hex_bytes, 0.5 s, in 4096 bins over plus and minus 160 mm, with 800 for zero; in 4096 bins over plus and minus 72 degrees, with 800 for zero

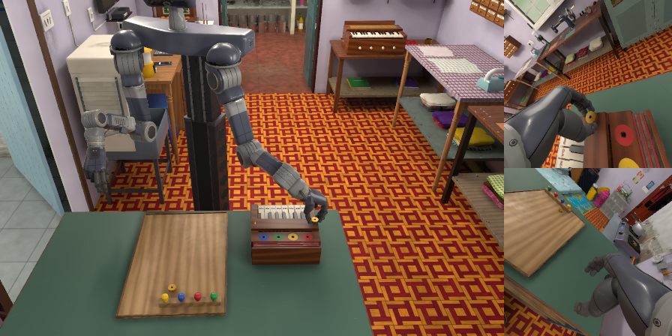R -545 892 1207, 0 100 0, 13 0 -99, 64, tips 15 7 125, 24 86 125, 6 86 125, -10 40 66, -22 39 59. L 216 949 1073, 0 100 0, -91 0 -41, 18, tips 15 -30 125, 24 -64 126, 6 -61 125, -10 -43 56, -22 -42 51. Base. Camera 1890, 0 56 83, 100 0 0

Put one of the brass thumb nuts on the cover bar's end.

8008008008008008005538008008008008008008008008008008008008008008008048048027F1808A40F78800800800800800800800800800800800800800800800800800800
